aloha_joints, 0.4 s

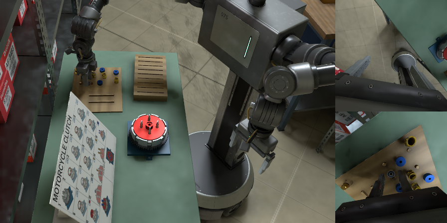R joints 94 44 -117 83 -66 6 0, 555 -404 32, 0 0 -100, -76 -64 0, 36. L joints -30 137 33 116 -64 31 149, 448 390 293, 0 0 -100, 0 -100 0, 110. Torso joints 777. Camera 1080 665 1151, -47 -48 -74, -78 62 9
[-0.528, 2.387, 0.573, 2.024, -1.125, 0.547, 2.597, 1.00, 1.638, 0.771, -2.041, 1.455, -1.153, 0.098, -0.007, 0.33, 0.777]

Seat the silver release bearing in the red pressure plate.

[-0.529, 2.387, 0.573, 2.024, -1.125, 0.547, 2.597, 1.00, 1.618, 0.766, -2.041, 1.441, -1.136, 0.090, -0.014, 0.33, 0.777]
